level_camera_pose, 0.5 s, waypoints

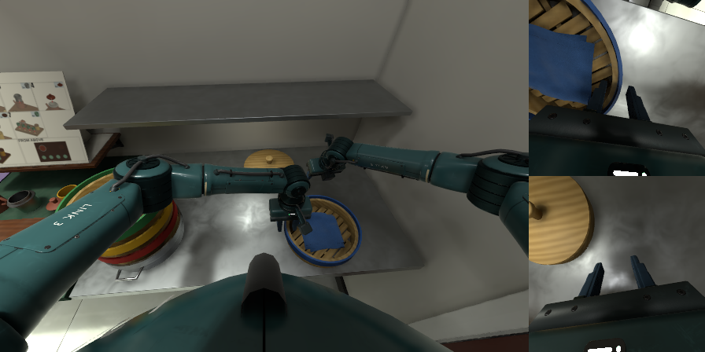R 194 521 509, -7 90 43, 99 -1 16, 48. L 70 544 309, 0 100 0, -100 0 -8, 35. Base. Head 0 46. Camera 609, 0 72 70, 100 0 0
R548630377493590543599499516048 L518636327500600500400500492035 B500500500 E500500

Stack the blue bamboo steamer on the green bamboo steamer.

L518642327500600500400500492035 E501500
